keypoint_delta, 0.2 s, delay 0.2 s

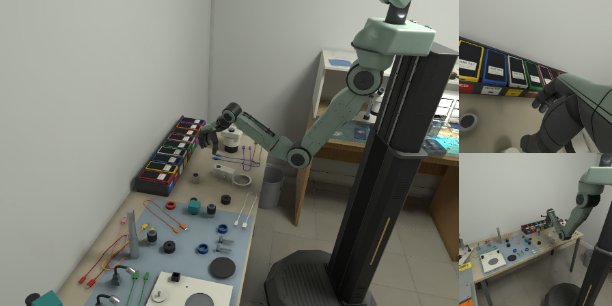R -47 851 1448, 0 100 0, -69 0 73, 59, tips 19 17 149, 27 94 150, 6 95 150, -16 96 146. Base. Camera 1745, 3 52 86, 100 -6 0

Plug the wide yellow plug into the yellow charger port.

R458533425489501497511500504t500501500i501500500m500499500r500500500 B500500500
